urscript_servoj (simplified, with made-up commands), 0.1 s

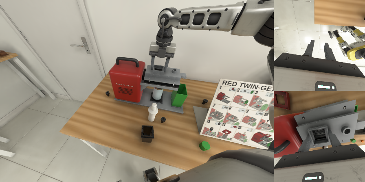R joints 115 43 -114 85 -72 85 67, 501 -254 253, 0 0 -100, -50 -87 0, 57. L joints 132 63 -108 107 -66 104 4, 380 300 356, 0 0 -100, -64 -76 0, 34. Torso joints 436. Base. Head -16 45. Camera 118 -23 511, 68 -19 -71, -28 -96 0
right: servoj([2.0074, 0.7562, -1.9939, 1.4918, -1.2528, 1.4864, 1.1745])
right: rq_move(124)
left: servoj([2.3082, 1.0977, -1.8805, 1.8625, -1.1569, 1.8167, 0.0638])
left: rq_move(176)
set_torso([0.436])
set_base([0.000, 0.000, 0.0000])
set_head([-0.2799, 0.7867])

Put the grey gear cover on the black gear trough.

right: servoj([2.0032, 0.7511, -1.9958, 1.4901, -1.2581, 1.4879, 1.1683])
right: rq_move(147)
set_base([0.000, 0.000, -0.0003])
